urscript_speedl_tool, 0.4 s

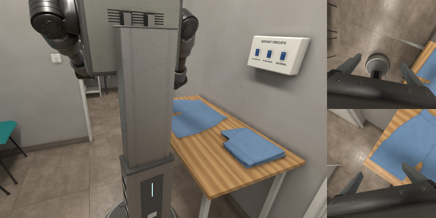R -62 343 1355, 14 93 35, 93 0 -38, 110. L -448 323 1219, 0 100 0, 89 0 45, 110. Base. Camera 1397, 1 41 91, 100 -3 0

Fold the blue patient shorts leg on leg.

speedl(in_tool([0.000, 0.000, 0.000, 0.00, 0.00, 0.00]), a=5) # right
rq_move(0) # right
speedl(in_tool([0.000, 0.000, 0.000, 0.00, 0.00, 0.00]), a=5) # left
rq_move(0) # left
set_base([-0.009, 0.000, -0.063])
